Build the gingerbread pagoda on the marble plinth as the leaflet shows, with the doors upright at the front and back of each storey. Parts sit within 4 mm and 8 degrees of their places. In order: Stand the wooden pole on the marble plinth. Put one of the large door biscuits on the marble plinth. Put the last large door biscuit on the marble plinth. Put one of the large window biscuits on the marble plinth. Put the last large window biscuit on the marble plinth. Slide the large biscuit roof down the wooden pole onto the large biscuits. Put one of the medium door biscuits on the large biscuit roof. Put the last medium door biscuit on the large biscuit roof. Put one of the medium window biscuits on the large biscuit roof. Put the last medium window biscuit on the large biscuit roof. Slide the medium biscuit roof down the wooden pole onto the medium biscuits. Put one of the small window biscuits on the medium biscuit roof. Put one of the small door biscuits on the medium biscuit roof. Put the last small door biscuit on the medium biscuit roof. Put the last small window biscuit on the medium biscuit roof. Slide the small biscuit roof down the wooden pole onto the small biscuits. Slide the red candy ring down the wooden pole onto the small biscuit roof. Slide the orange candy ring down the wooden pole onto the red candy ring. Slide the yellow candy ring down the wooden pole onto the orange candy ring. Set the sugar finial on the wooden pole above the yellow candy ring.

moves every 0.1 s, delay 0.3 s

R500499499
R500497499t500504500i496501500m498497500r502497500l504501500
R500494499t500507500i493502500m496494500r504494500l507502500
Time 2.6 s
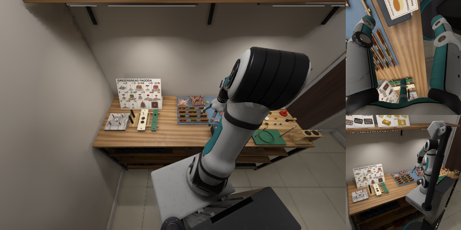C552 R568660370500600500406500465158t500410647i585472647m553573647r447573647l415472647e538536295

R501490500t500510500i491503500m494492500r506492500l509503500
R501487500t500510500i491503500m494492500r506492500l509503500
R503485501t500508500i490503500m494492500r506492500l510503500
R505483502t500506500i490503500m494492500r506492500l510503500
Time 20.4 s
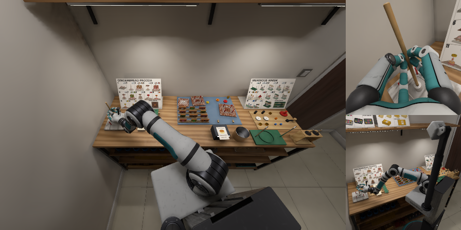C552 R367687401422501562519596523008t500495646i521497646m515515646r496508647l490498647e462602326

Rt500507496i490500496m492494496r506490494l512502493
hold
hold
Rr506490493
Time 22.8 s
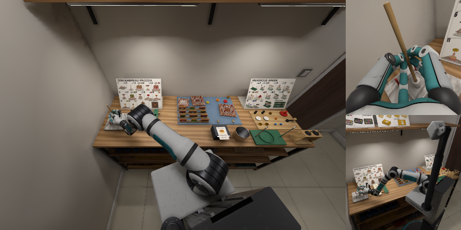C552 R367694401422500562519595523011t500492646i522495646m516516646r494508646l487497647e461609327

Rt500493500i502499501m501503501r496505501
Rt500498500m500501500l498499500
Rt500502500m500499500
hold
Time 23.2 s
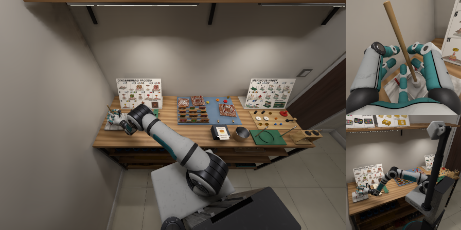C552 R367694401422500562519595523040t500471647i527491647m516523647r484522646l475492646e461609327

Ri500500499
hold
hold
hold
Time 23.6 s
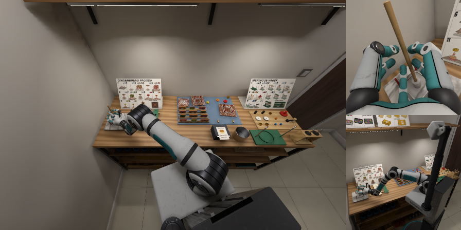C552 R367694401422500562519595523040t500472647i527491647m516523647r483523647l474491646e461609327

hold
R511493493497500496500
R519485486493500492500
R518472486490500488500
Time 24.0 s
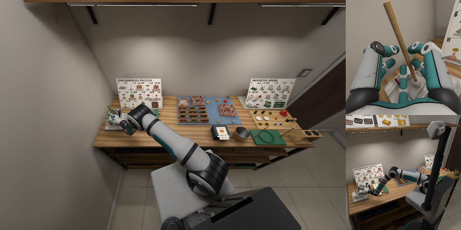C552 R367694401422500562519595523040t500472647i527491646m516523647r483523647l474491646e461609327

R514466489487500484500
R511463492486500483500
R509465494487500483500
R506473496490500487500
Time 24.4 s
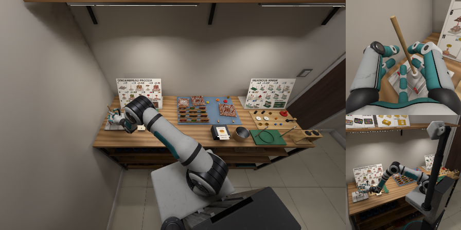C552 R373685396423522561535593511040t500472647i527491646m516523647r483523647l474491646e466586323

R503486497
R502496499
hold
R501498500500500500500
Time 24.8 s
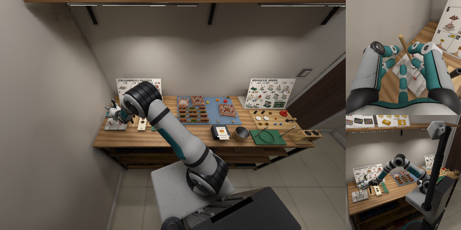C552 R376675394429542556550586498040t500472647i527491646m516523647r483523647l474491646e472572319

hold
hold
hold
Rl499500500
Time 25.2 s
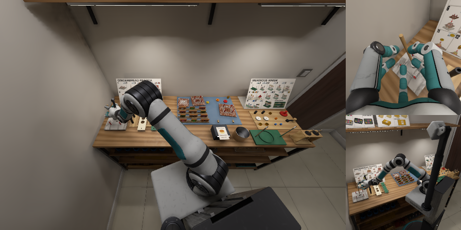C552 R376676394429543556551586498040t500472647i527491646m516523647r483523647l474491646e473571318

Rt500492502i510497504m505506502r496506502l489496504
R502498499t500474506i538487506m516522505r485521505l467489506
Rt500452503i562480497m528538503r475534503l433478494
Rt500449498i563479486m528539499r471541499l430478482
Rt500467495i544486483m522530495r477532495l448483478
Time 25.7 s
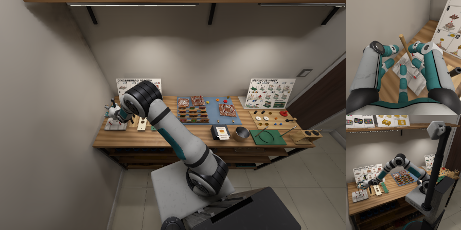C552 R376676394429543556551586498048t500467648i532490649m519526648r481526648l468489649e473571318

Rt500483495m512517495l475492484
Rt500493498i513496491l489496491
Rt500496499i511497491
hold
